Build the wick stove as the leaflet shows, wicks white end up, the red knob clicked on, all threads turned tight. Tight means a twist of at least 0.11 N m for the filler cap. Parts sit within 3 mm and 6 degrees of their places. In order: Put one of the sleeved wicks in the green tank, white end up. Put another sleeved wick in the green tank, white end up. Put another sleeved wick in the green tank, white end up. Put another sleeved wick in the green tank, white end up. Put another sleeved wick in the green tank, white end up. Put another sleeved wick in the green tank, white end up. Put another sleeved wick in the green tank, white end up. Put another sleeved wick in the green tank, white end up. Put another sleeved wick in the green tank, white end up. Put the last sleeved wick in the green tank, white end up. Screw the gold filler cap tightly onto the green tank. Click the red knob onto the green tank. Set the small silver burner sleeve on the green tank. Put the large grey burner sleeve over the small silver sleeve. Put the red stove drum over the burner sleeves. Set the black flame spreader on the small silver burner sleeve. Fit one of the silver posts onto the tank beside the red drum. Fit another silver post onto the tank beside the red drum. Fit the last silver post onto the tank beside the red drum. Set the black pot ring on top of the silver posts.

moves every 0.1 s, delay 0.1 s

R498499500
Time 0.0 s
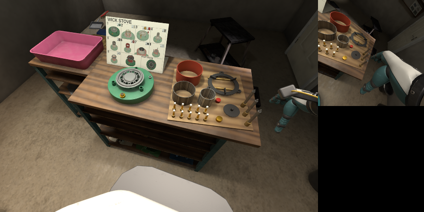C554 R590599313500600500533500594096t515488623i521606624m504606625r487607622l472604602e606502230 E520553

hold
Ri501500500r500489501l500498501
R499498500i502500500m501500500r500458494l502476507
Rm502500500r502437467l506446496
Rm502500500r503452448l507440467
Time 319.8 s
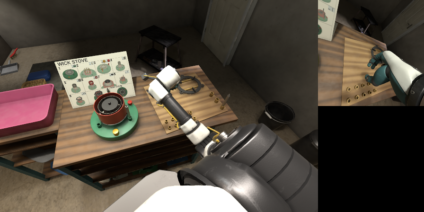C552 R512641385501600498528501596026t515526624i524567625m506567625r490540566l479539560e546620298 E461552

R566506514500532498500
R566506514500531497500
R566505513499531497500
R566504512500531497500
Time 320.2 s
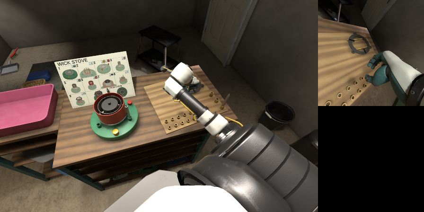C552 R534644390503600497560500580026t515526624i524567625m506567625r490540566l479539560e557614302 E461552

R567502510500531498500
R568502508501530498500
R568500505501530499500
R568499503502530499500
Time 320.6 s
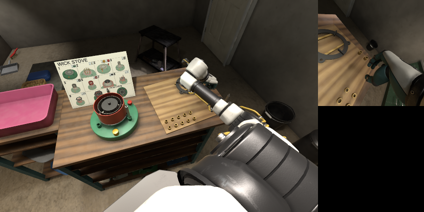C552 R561645393503600496587499549026t515526624i524567625m506567625r490540566l479539560e568604307 E461552

R567498501502530500500
R566499498503530500500
R558500496503527501500
R545503495503521501500
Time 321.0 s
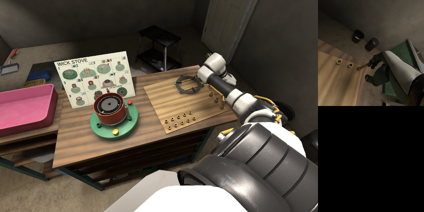C552 R586646394501600498599499511026t515526624i524567625m506567625r490540566l479539560e574594311 E461552

R528503496502513501500
R512501497501506500500
hold
R499498498
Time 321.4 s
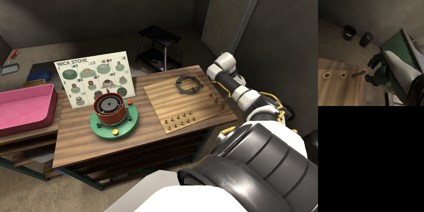C552 R596647393500600500600500495026t515526624i524567625m506567625r490540566l479539560e575591313 E461552

hold
hold
R499498499
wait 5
R498497499
hold
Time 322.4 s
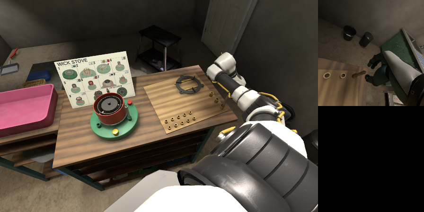C552 R596647393500600500600500495026t515526624i524567625m506567625r490540566l479539560e575591313 E461552

hold
hold
R498505499
R498512500
R498517499
